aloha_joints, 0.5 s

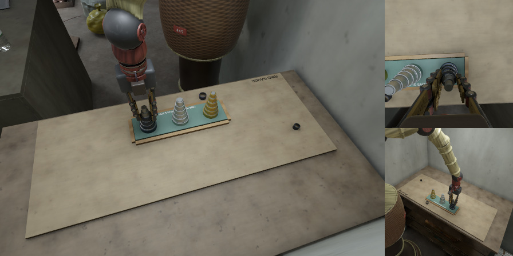R joints -12 31 41 81 0 27 -35, 594 121 99, 1 0 -100, 73 -68 0, 33. Torso joints 415. Camera 887 446 635, -50 -27 -83, -51 86 3
[-0.208, 0.543, 0.711, 1.410, 0.007, 0.465, -0.616, 0.25, 0.415]

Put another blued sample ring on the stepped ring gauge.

[-0.208, 0.542, 0.711, 1.411, 0.006, 0.465, -0.615, 0.34, 0.415]
